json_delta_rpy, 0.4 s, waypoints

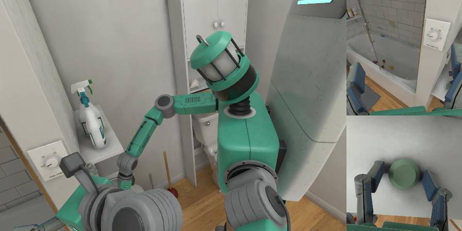R 577 64 835, 29 23 -93, 63 -78 0, 61. L 395 423 1338, 97 -19 -16, -16 -97 18, 116. Base. Camera 92 598 1602, 26 -85 -46, -97 -23 -11

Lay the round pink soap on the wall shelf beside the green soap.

{"right": {"position": {"x": -3.3, "y": -3.3, "z": 5.1}, "rotation": {"roll": 0.1, "pitch": 0.0, "yaw": -0.1}, "grip": 0.56}, "left": {"position": {"x": -0.3, "y": -0.7, "z": 0.2}, "rotation": {"roll": 0.0, "pitch": -0.1, "yaw": 0.0}}, "base": {"forward": 0.1, "left": -0.4, "turn_left": 0.0}}
